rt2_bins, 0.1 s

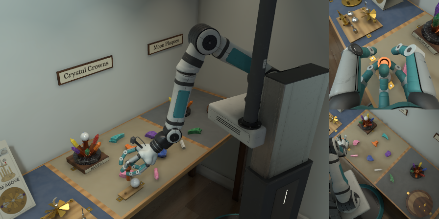R 206 592 910, 22 73 -64, 41 -67 -62, 35, tips 0 -41 147, 38 -12 147, 10 11 147, 12 -17 103, -13 -6 147. Camera -797 1010 1776, 76 -45 -47, -51 -86 1

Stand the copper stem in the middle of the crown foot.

0 140 114 133 126 129 123 222 128 128 128 128 128 128 128 128 128 128 128 128 128 128 128
